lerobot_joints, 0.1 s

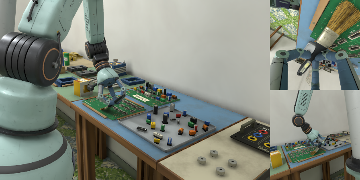R joints -47 31 120 -44 60 75, 277 155 59, 10 -63 -77, 99 16 0, 7, tips 0 -18 131, 6 4 130, -6 5 130. Torso joints 222. Base. Camera -108 -641 411, 48 82 -31, 87 -49 3
{"j1.pos": -47.4, "j2.pos": 31.2, "j3.pos": 119.9, "j4.pos": -43.8, "j5.pos": 60.3, "j6.pos": 74.9, "grip.pos": 5, "thumb_x.pos": 0.0, "thumb_y.pos": -18.2, "thumb_z.pos": 131.1, "index_x.pos": 6.5, "index_y.pos": 4.4, "index_z.pos": 130.4, "middle_x.pos": -6.2, "middle_y.pos": 5.1, "middle_z.pos": 130.2, "t1.pos": 222.0, "forward.pos": 0.0, "left.pos": 0.0, "turn_left.pos": 0.0}

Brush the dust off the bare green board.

{"j1.pos": -44.5, "j2.pos": 29.7, "j3.pos": 123.1, "j4.pos": -46.5, "j5.pos": 58.3, "j6.pos": 75.3, "grip.pos": 0, "thumb_x.pos": 0.0, "thumb_y.pos": -2.2, "thumb_z.pos": 120.2, "index_x.pos": 0.2, "index_y.pos": -8.4, "index_z.pos": 121.3, "middle_x.pos": -3.1, "middle_y.pos": -7.8, "middle_z.pos": 124.1, "t1.pos": 222.0, "forward.pos": 0.0, "left.pos": 0.0, "turn_left.pos": 0.0}
